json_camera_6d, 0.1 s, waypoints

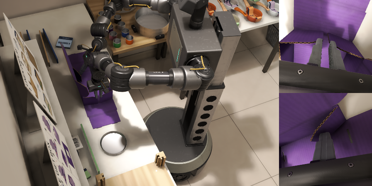R -343 -121 2113, -57 75 35, -27 -57 77, 0. L -226 13 1994, -6 62 79, -93 24 -27, 15. Base. Camera 1675, 6 -61 -79
{"right": {"position": [-0.343, -0.121, 2.113], "rotation": [-0.779, -0.342, -0.525, -0.271, -0.572, 0.774], "gripper": 0.000}, "left": {"position": [-0.226, 0.013, 1.994], "rotation": [0.354, 0.749, -0.560, -0.933, 0.243, -0.265], "gripper": 0.015}, "base": [0.000, 0.000, 0.000]}

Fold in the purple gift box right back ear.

{"right": {"position": [-0.340, -0.141, 2.130], "rotation": [-0.782, -0.328, -0.530, -0.280, -0.575, 0.768], "gripper": 0.000}, "left": {"position": [-0.229, 0.020, 2.004], "rotation": [0.352, 0.752, -0.557, -0.934, 0.249, -0.255], "gripper": 0.018}, "base": [0.000, 0.000, 0.000]}
